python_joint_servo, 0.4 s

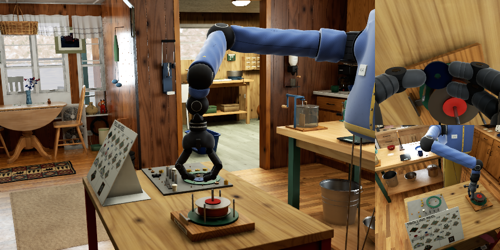R joints 98 17 -112 92 -70 7 -5, 786 4 965, 0 0 -100, -99 17 0, 28, tips 0 -27 158, 15 23 160, -15 24 160. Torso joints 798. Base. Camera 1013 1394 1396, -13 -98 -17, -99 14 -3
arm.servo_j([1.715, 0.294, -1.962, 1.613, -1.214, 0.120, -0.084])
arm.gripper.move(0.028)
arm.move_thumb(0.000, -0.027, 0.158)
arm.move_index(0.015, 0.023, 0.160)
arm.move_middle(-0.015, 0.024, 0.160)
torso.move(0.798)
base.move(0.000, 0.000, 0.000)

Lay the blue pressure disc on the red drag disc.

arm.servo_j([1.706, 0.163, -1.924, 1.577, -1.232, 0.131, 0.013])
arm.gripper.move(0.013)
arm.move_thumb(0.000, -0.025, 0.157)
arm.move_index(0.015, 0.021, 0.159)
arm.move_middle(-0.015, 0.022, 0.159)
